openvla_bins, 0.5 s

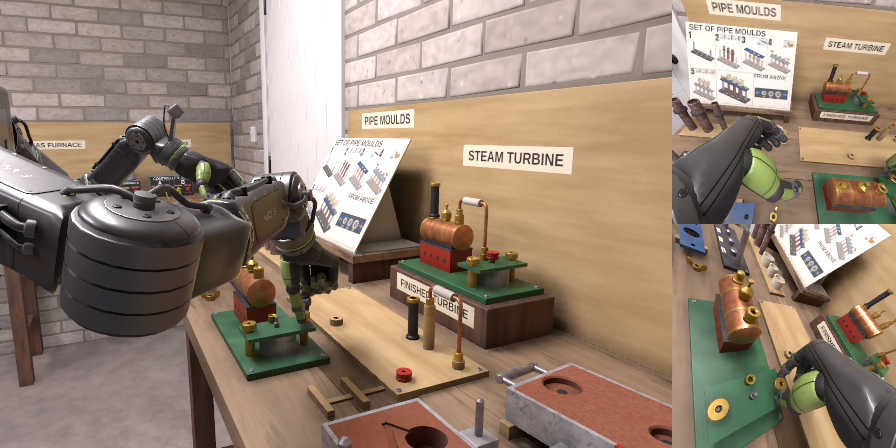R -53 138 780, 1 98 18, 34 -17 92, 6, tips 11 32 124, 18 61 126, 6 45 70, -10 41 63, -21 39 56. L -221 -44 1013, 46 83 -31, -71 13 -69, 62, tips 15 -8 124, 21 -85 125, 4 -86 126, -13 -86 122, -28 -88 109. Camera 1196, -1 -98 -18

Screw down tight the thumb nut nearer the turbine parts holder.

128 128 128 128 128 128 38 128 116 130 125 141 130 128 128 128 128 128 128 128 128 128 128 128 128 128 128 128 165 128 128 128 128 128 128 128 128 128 128 128 128 128 128 128
